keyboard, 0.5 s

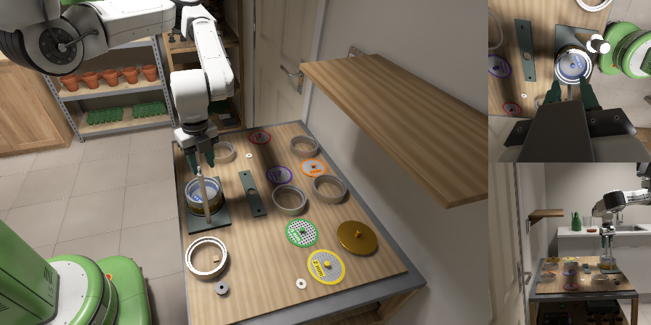R -123 482 522, 0 100 0, -84 0 -54, 38. Base. Camera 658, -1 67 74, 100 2 0

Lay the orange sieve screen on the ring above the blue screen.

> d95 f61 w41 q15
